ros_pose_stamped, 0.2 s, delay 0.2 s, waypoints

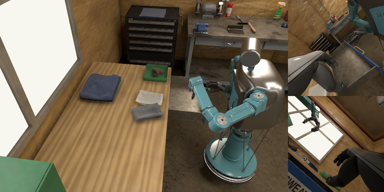R 303 -209 848, 94 4 -35, 35 2 94, 49, tips 15 15 124, 21 79 125, 4 79 125. L 465 82 1001, 0 -8 -100, -7 99 -8, 61, tips 15 -9 124, 21 -85 125, 4 -85 125. Base. Camera 631 1323 1979, 11 -76 -64, -99 -15 1
right_pose: {position: {x: 0.3027, y: -0.2089, z: 0.8482}, orientation: {x: 0.566, y: 0.596, z: 0.410, w: 0.396}}
right_gripper: {position: 0.0489}
right_thumb: {thumb_x: 0.0149, thumb_y: 0.0149, thumb_z: 0.1241}
right_index: {index_x: 0.0210, index_y: 0.0788, index_z: 0.1252}
right_middle: {middle_x: 0.0040, middle_y: 0.0787, middle_z: 0.1251}
left_pose: {position: {x: 0.4649, y: 0.0820, z: 1.0008}, orientation: {x: -0.036, y: 0.999, z: -0.041, w: 0.000}}
left_gripper: {position: 0.0605}
left_thumb: {thumb_x: 0.0147, thumb_y: -0.0091, thumb_z: 0.1241}
left_index: {index_x: 0.0212, index_y: -0.0847, index_z: 0.1254}
left_middle: {middle_x: 0.0038, middle_y: -0.0847, middle_z: 0.1253}
base: {forward: 0.0000, left: 0.0000, turn_left: 0.000}

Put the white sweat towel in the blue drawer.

right_pose: {position: {x: 0.4142, y: -0.2109, z: 0.8830}, orientation: {x: 0.561, y: 0.653, z: 0.384, w: 0.335}}
right_gripper: {position: 0.0551}
right_thumb: {thumb_x: 0.0149, thumb_y: 0.0126, thumb_z: 0.1241}
right_index: {index_x: 0.0210, index_y: 0.0821, index_z: 0.1252}
right_middle: {middle_x: 0.0040, middle_y: 0.0805, middle_z: 0.1251}
left_pose: {position: {x: 0.4868, y: 0.1336, z: 0.9940}, orientation: {x: -0.075, y: 0.996, z: -0.039, w: 0.003}}
left_gripper: {position: 0.0657}
left_thumb: {thumb_x: 0.0147, thumb_y: -0.0068, thumb_z: 0.1241}
left_index: {index_x: 0.0212, index_y: -0.0873, index_z: 0.1255}
left_middle: {middle_x: 0.0038, middle_y: -0.0865, middle_z: 0.1253}
base: {forward: 0.0003, left: 0.0000, turn_left: 0.000}
